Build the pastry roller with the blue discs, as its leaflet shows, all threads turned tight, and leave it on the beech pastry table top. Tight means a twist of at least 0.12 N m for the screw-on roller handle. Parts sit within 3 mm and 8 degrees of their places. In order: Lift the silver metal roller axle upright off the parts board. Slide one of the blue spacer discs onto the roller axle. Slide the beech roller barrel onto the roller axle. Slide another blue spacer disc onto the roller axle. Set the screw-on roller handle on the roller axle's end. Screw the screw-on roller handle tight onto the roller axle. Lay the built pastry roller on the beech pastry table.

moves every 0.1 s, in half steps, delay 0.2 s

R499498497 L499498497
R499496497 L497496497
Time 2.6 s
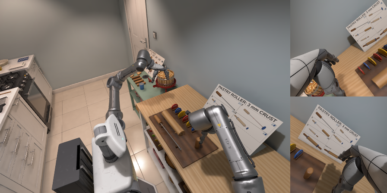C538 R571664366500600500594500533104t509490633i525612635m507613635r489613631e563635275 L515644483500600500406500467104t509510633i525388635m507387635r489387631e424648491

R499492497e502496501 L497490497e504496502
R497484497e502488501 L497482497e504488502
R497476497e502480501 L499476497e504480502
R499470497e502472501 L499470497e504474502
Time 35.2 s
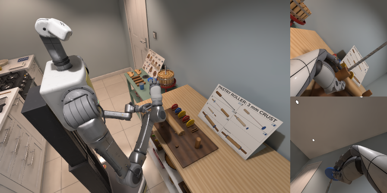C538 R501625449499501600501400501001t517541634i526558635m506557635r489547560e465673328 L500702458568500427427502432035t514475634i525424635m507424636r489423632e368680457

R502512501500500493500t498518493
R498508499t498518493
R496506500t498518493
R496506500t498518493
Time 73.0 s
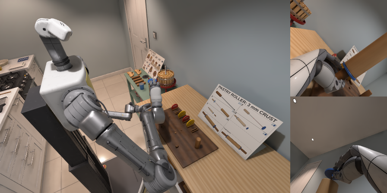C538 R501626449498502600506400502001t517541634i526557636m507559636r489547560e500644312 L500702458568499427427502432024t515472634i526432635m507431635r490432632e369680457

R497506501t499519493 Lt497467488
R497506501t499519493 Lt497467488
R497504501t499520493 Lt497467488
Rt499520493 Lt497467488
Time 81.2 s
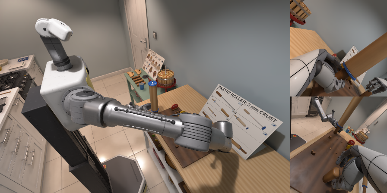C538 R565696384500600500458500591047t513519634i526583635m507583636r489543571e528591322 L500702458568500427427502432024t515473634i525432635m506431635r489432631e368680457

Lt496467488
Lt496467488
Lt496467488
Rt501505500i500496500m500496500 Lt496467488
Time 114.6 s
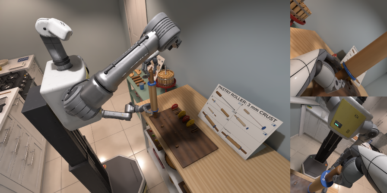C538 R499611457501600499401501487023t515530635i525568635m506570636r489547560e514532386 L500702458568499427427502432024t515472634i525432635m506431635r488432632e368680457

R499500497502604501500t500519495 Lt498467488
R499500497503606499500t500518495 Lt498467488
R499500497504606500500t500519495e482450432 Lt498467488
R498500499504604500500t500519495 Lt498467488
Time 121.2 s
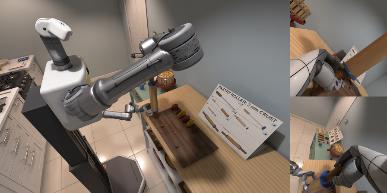C538 R500611457500600500518500598026t515527635i526568636m507570636r489544571e522535354 L500702458568499427427502432024t515472634i526432635m506431635r489431631e368680457

Rt502519495i499495497m499492497r500500497 Lt497468489r500505499
Rt502516496i499494498 Lt497468489
R498498499500522500500t501515497r500500497 Lt497468489i497518493m500511495
R498498499500558500500t501514497r500500497 Lt497468489
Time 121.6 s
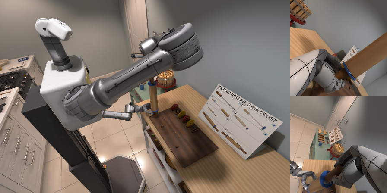C538 R500611457500600500520500598024t515530634i526569635m506570636r489544568e522535354 L500702458568499427427502432024t515472634i526432635m506431635r489432632e368680457

R497498498500586500500t501516496i498493498m500492497r500500497e451428564 Lt497468488r500506498
R496498500498598499500t502518495i498492498m500491497r500501497 Lt497468489
R496498502498604499500t502520494i498491497r500501497 Lt497468489
R499498502499606497500t502520494r500501497e443462605 Lt497468489
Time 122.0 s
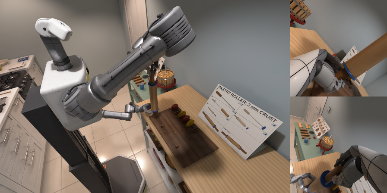C538 R500611457499600500566501575024t515530635i526568636m506570636r489544565e514523365 L500702458568499427427502432024t515473634i526432635m507432634r489432632e369680457

R498498499499604497500t501519494m500490496r500501497 Lt497468489
R498498496499604497500t501519494 Lt498467489r500505499
R498498496498606499500t501519494r500501498e454504589 Lt498467489
R499498497498606499500t501519495r500501499 Lt498467489m499510496
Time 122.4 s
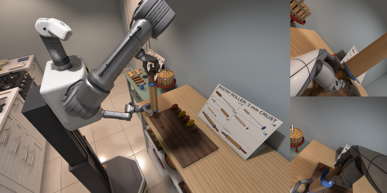C538 R500612457499600501600501498023t515530634i526568635m507570636r489546561e504518385 L500702458568499427427502432024t515473634i526433635m507432634r489432632e369680457

R498498499498604499500t501519495 Lt498467489
R497498498497604501500t501519495 Lt498467489r499506498
R498498496497604501500t501519495e493536552 Lt498467489
R498498496500606500500t501519495 Lt498467489r500506498
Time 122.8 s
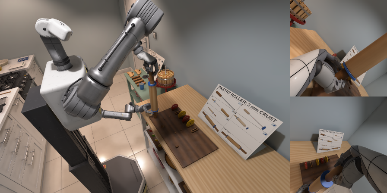C538 R500612457500600501577500436023t515530634i526568635m507570636r489546560e498522399 L500702458568499427427502432025t515473634i526433635m507432634r489432632e368680457

R498498496500606500500t501519495 Lt498467489
R498498496500604500500t501519495 Lt498467489
R499498497500604500500t501519495e524536503 Lt498467489
R499498497501604503500t501519495 Lt498467489
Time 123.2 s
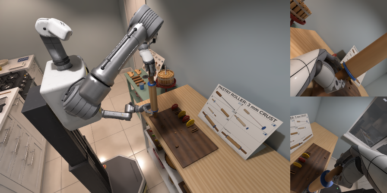C538 R500612457501600500511500401023t515530634i526568635m507570636r489546560e501530405 L500702458568499427427502432025t515473634i526433635m507432634r489432632e368680457

R498498496501604503500t501519494 Lt498467489
R499498495502604501500t501519495e538518462 Lt498467489
R500498496502604501500t501519495 Lt498467489
R499498497502604501500t501519495 Lt498467489
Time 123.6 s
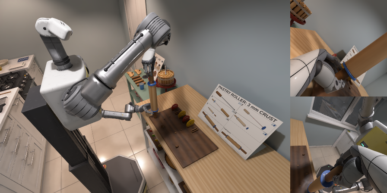C538 R500612457501600500439500421023t515530634i526568635m507570636r489546560e507535400 L500702458568499427427502432025t515473634i526433635m507432634r489432632e368680457

R498498496502606501500t501519495e535490428 Lt498467488
R499498497503606502500t500519495m500491497 Lt498467488
R499498497503606502500t500519495 Lt498467489
R499498497503604502500t500519495e515470411 Lt498467489
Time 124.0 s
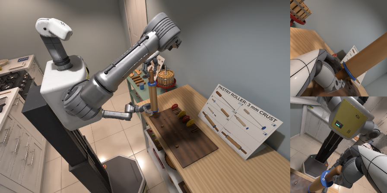C538 R500612457501600499401501485023t515530634i526568635m507570636r489546560e514533386 L500702458568499427427502432024t515473634i526433635m507432634r489432632e368680457

R498498499503604502500t500519495 Lt498467489
R498498499503606502500t500519495 Lt498467489
R499498497502606501500t500519494 Lt498467488
R499498497503606499500t500519494 Lt498467488
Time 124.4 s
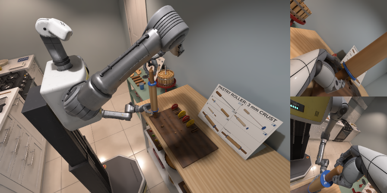C538 R500612457500600499419501558023t515530634i526568635m507570636r489546560e515525368 L500702458568499427427502432024t515473634i526433635m507432634r489432632e368680457

R498498499503588499500t500519495 Lt499467488
R497498498503550499500t500519495 Lt499467489
R498498499t500519495 Lt499467488
Rt500518495i499493498 Lt499467488
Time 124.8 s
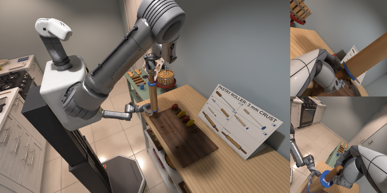C538 R499612457500600499466500594023t515530634i526568635m507570636r489546560e509515361 L500702458568499427427502432024t515473634i526432635m507432634r489432632e369680457

Rt499514496i499494498m499493497 Lt499467488
Rt500509498i499496499m500496499 Lt499467489
Rt500502500i500499500m500499500 Lt499467489
Rt500499500i500501500m501500500 Lt499467488
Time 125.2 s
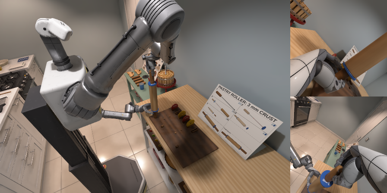C538 R500612457500600500466500594024t515529634i526568636m507570636r489546560e509515361 L500702458568499427427502432024t515473634i526433635m507432634r489432632e368680457

Rm500501500 Lt499467488
Ri500501500 Lt499467488
Rt500500499i500501500m500502500 Lt499467488
Rt500497500i500504500m500504500 Lt499467488
Rt499496500 Lt499467488
R498498499 Lt499467488
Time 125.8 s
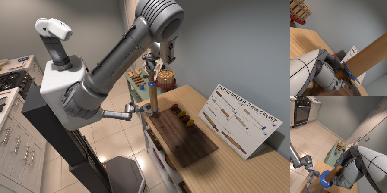C538 R500612457500600500466500594029t515527634i526571636m507573636r489546560e509515361 L500702458568499427427502432024t515473634i526433635m507432634r489432632e368680457

Rt500499500i500502500r500499502 Lt499467488
R498498499500484500500i500503500m500502499r500498505 Lt499467488
R498500499500446500500t500497500i500506500m500505499r500499506 Lt499467488
R498500499500412500500i500506500r500499506e536554530 Lt499467488
